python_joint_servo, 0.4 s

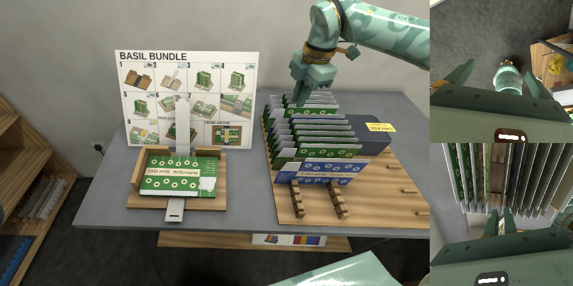R joints 96 58 -87 89 -126 113 82, 509 -363 185, -1 1 -100, -100 -4 1, 13. L joints 67 8 78 95 60 141 70, 310 586 102, -6 -5 -100, 67 -74 0, 110. Torso joints 354. Base. Head -15 50. Camera 135 -20 536, 62 -17 -77, -26 -97 0
right.servo_j([1.668, 1.009, -1.525, 1.557, -2.207, 1.965, 1.435])
right.gripper.move(0.013)
left.servo_j([1.163, 0.147, 1.365, 1.664, 1.050, 2.465, 1.214])
left.gripper.move(0.110)
torso.move(0.354)
base.move(0.000, 0.000, 0.000)
head.move(-0.262, 0.872)

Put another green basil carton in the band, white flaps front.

right.servo_j([1.610, 0.991, -1.501, 1.328, -2.228, 1.917, 1.571])
head.move(-0.260, 0.872)
